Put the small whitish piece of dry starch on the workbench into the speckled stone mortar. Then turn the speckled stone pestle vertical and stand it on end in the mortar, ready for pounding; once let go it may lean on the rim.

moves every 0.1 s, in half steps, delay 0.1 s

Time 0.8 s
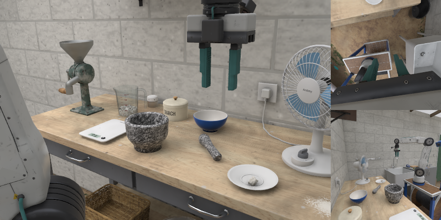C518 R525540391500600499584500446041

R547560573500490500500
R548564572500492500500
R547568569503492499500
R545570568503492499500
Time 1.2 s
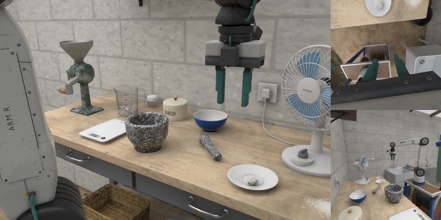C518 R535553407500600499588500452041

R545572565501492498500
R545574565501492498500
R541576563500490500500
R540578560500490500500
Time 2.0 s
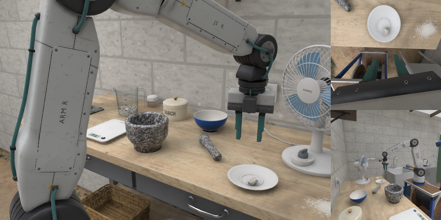C518 R553588435500600500593500464041

R529586544500492500500
R524586538500492500500
R518572528501494498500
R510550513501496498500
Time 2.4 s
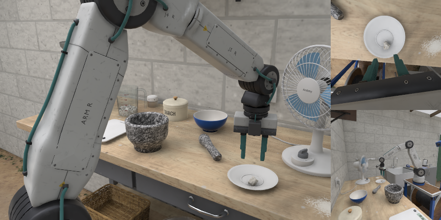C518 R559607445500600499595500470041

R506528506
R501510503500498500500
hold
hold
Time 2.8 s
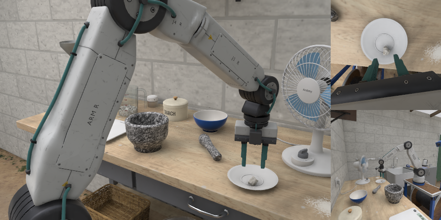C518 R560613446500600500596500472041

R500500500
R502512501
R503526502
R502544504
R502556504
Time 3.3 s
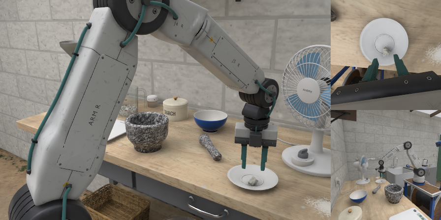C518 R561615446500600500596500472041

R502550504
R502534501
R500522500
R500512500
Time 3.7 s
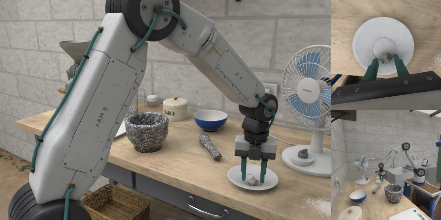C518 R561626447500600500596500472041

hold
hold
R500500500500500500497
hold
hold
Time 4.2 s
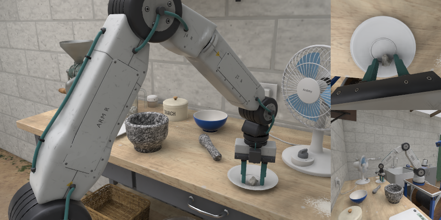C518 R561627447500600500596500472041

R500500500500500500497
R500500500500500500497
hold
R500498500500500500497
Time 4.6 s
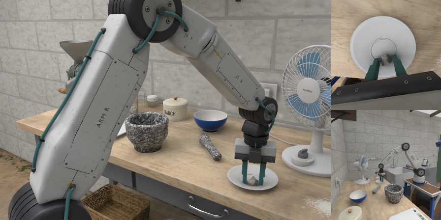C518 R561627447500600500596500472035

hold
R500500500500500500497
hold
R500500500500500500497
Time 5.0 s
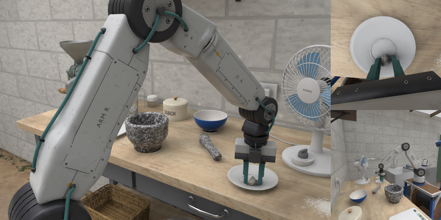C518 R561627447500600499596500472029

hold
R500500500500500500497
R498500499500500500497
R498500499500500500497
R500500500500500500497
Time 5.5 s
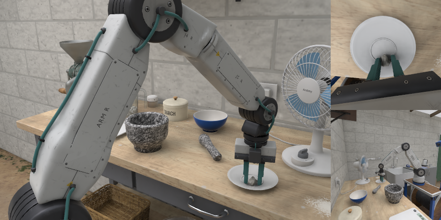C518 R561627447500600499596500472027

R500500500500500500497
R500498500500500500497
R498484503500500500497
R493468507500498500497
R482446515500492500497
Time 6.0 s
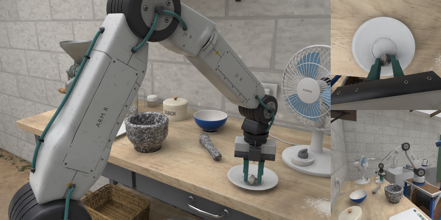C518 R561625447500600500596500472027

R471430524500484500497
R459426536500476500497
R449432544500470500497
R440442552500468500497
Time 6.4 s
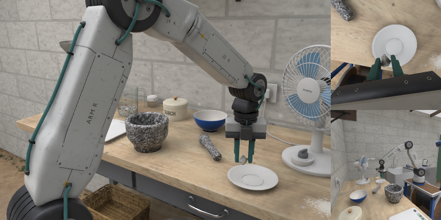C518 R553610454500600500599500486027

R436450559502468501497
R432458561502468501497
R429464562500468500500
R428472564500468500500
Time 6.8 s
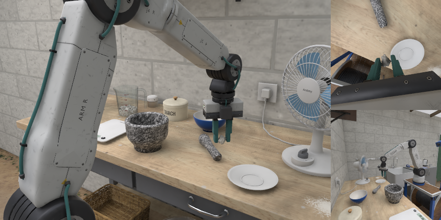C518 R538600466500600500599500511027

R428476564499468502500
R427480565501468503500
R426482567502468501497
R427484565500468500500
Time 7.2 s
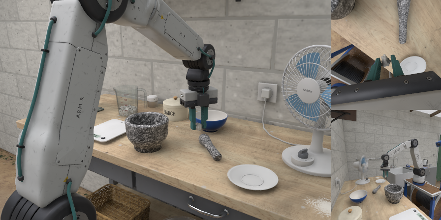C518 R522594481500600500593500536027

R424488566500468500500
R424492566502468501497
R424492566502468501500
R424496566499468502500
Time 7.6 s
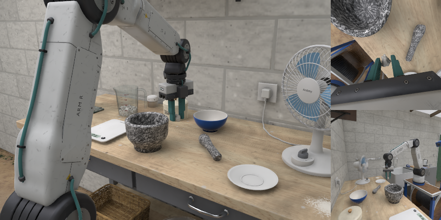C518 R505592495501600500582500558027

R426498567500470500497
R426504567502470501497
R425506564502468501497
R429512562500468500497
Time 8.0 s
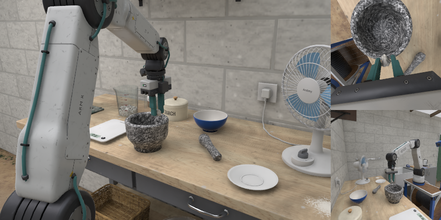C518 R488592510500600500565500576027

R434514558500472500497
R452514543501480503497
R472510527501486503497
R487506513502494501497
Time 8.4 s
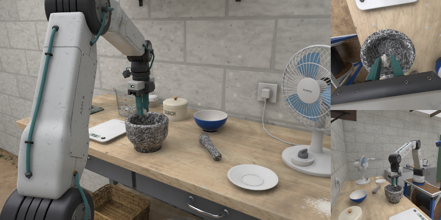C518 R475595521500600500550500587027

R495504504500498500497
R498498499500500500497
R500498500500500500497
R501498498502500501497
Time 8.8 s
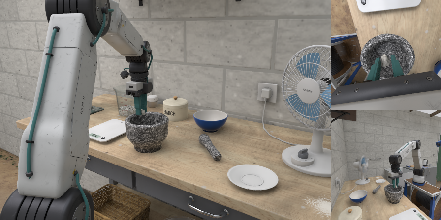C518 R474595522500600500548500588027

R501502498500500500497
R500506500500500500497
R500520500500500500497
R501540498
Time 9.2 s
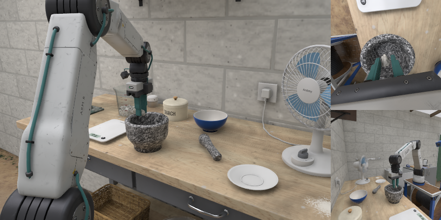C518 R474596522500600500548500588027

R500564500
R501574503
R500578500
R500564500
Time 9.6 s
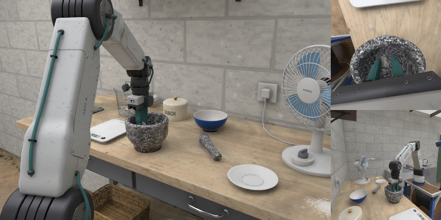C518 R474611522500600500548500588027

R500548500500500500497
R500528500500500500497
R500516500500500500497
R500506500501500498509
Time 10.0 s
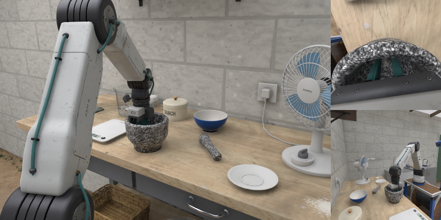C518 R474620522500600499548501588027

hold
hold
hold
hold
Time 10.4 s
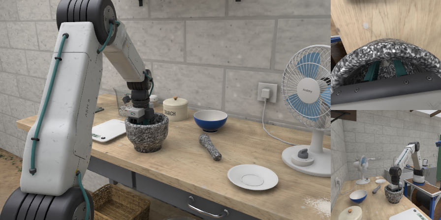C518 R474621522501600500548500588036

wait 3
R500486500
R500466500
R500438500502502501500
R504418498
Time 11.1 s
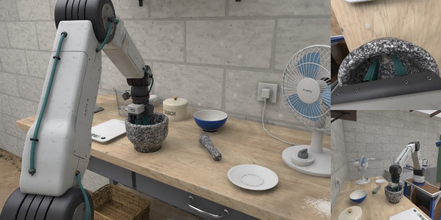C518 R474616522500600500548500588036

R513410494506508506500
R525416490509514508530
R547430482514520511500
R563448473518526513500
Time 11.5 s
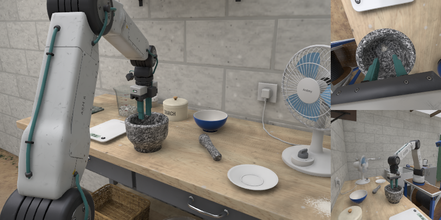C518 R478596521496600506555497584036

R578466468518526513500
R585480465518526513500
R588494465519528514500
R588502465520526513500
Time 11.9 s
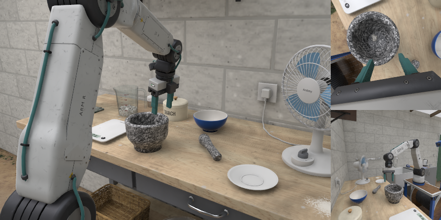C518 R496590514488597522571493570066

R589510466519526512500
R588516467518526513500
R586524471518526513500
R584532470518528513500
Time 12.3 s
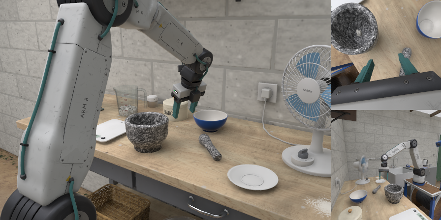C518 R516593507484591538585493553066

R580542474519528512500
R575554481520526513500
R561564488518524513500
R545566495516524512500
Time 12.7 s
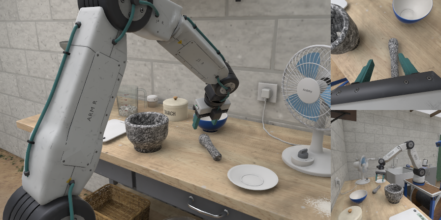C518 R533603502484582554594496533066

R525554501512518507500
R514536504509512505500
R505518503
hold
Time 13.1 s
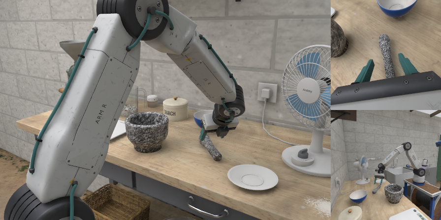C518 R538614502486577563598500521066

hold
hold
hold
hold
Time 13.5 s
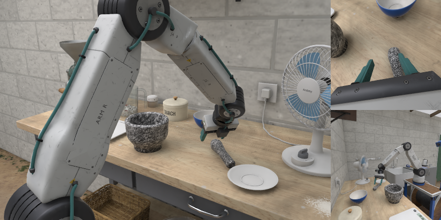C518 R538614502486577563598500521066

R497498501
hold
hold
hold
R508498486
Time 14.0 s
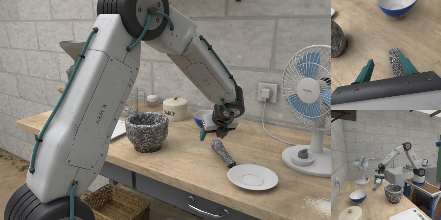C518 R538614502486577563598500522066

R521496470500502500500
R532496452
R540504442500502500500
R534530455500504500500
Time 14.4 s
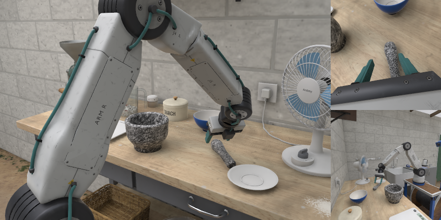C518 R544613494487577563598500521066

R521554478
R508560498
R502550508
R499532506
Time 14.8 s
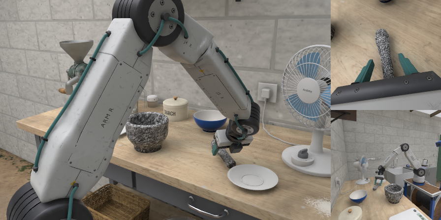C518 R548624491487577563598500519066

R499516502
R499506502
hold
hold
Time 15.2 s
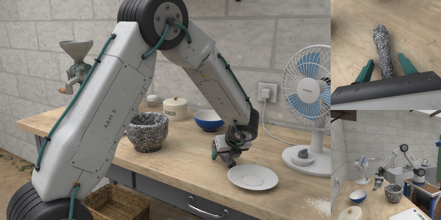C518 R547628491488577563598500519066

R500498500500500500460
R500498500500500500460
R500500500500500500460
hold
R500500500500500500460
R500500500500500500470
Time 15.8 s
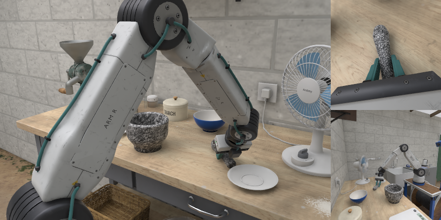C518 R547627491488577563598500519030

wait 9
R501500498
hold
hold
R500492500498500499500
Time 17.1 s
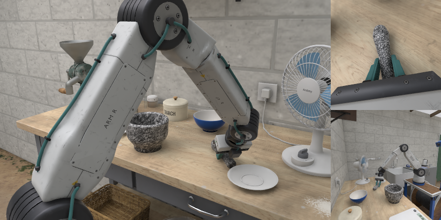C518 R548627491488577563598500519030

R500480500498498496500
R499460502493496493500
R496446502487494490500
R492432502482490487500
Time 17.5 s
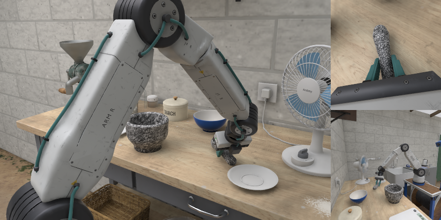C518 R548624491489579560598498521030

R489428503479488485500
R484430507475488483500
R479434508474486482500
R473434509474486482500
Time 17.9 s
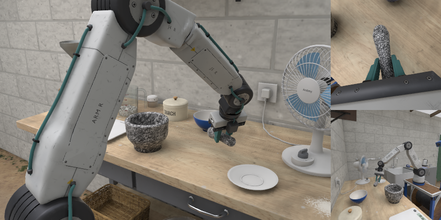C518 R545609492495589545595491530030

R471438513474486482500
R464442516474486482500
R462446516474486482500
R457446516475486480500
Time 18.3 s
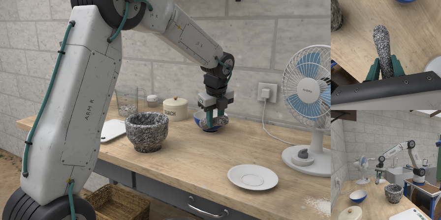C518 R539596494505597525589485542030

R456452518474488482500
R453456518474488482500
R452458520474486482500
R449460522474486482500
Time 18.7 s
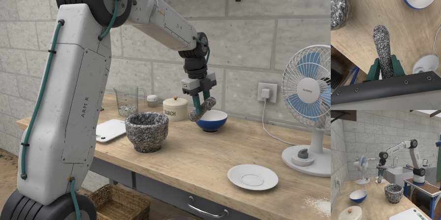C518 R529586498519598506582481554030

R449466522474486482500
R446468523474486482500
R446470523474486482500
R443474524474486482500
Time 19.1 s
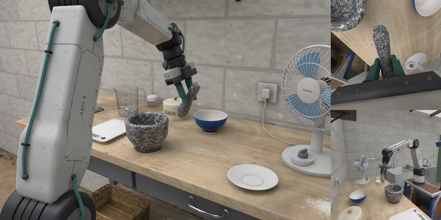C518 R518578503534593489572482567030

R443478524474488482500
R440482524474488482500
R440486524473486483500
R439490526473486483500
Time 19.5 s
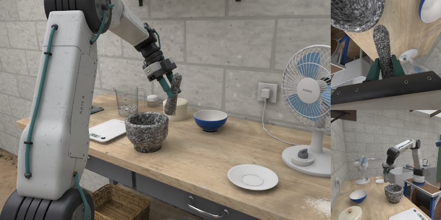C518 R505573508549583474563487577030

R440498524474486482500
R443504524474488482500
R450510523475488483500
R464512516482490487500
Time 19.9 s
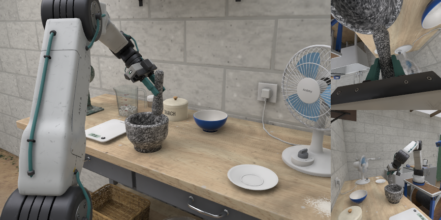C518 R492573513563569464553496585030

R479510508491494492500
R491504504495498497500
hold
hold
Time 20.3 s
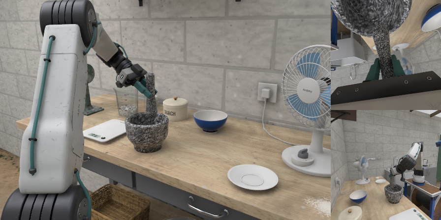C518 R486575516569561462548500587030

hold
R500512500
R500532500
R500558500
R498576499
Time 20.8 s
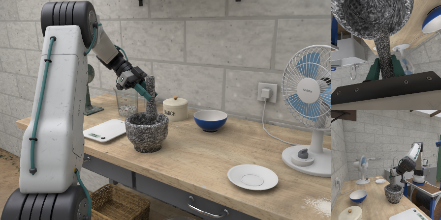C518 R486579516569561461548500587030

R498578499
R498564499
R500540500
R500520500
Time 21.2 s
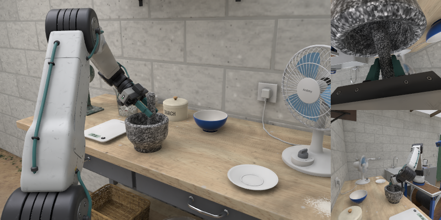C518 R486596515569561461549500587030

R500506500
hold
hold
hold
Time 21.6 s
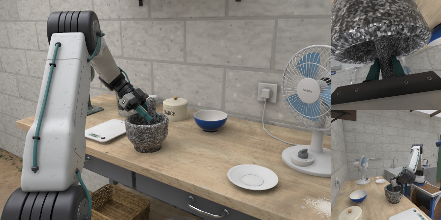C518 R486599516569561461549500587030

R498498499
R498504499
R500506500
R500508500
R500498500
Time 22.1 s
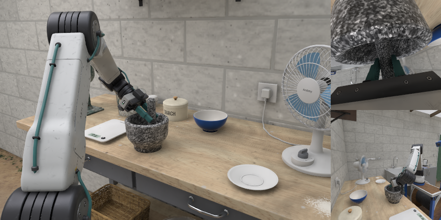C518 R486599516569561461549500587030

hold
hold
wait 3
R500500500500500500528
hold
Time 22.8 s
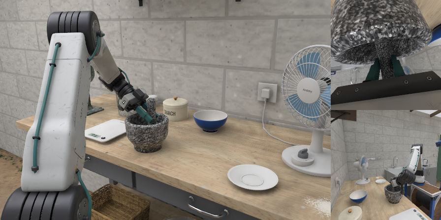C518 R486599515569561461549500587030

hold
hold
hold
hold
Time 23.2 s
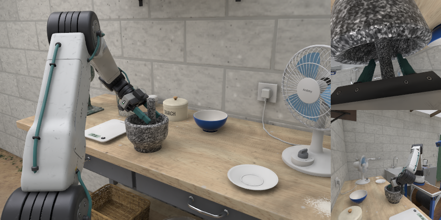C518 R486599516569561461549500587058

R497498501
R493492503
R486484508
R475474513
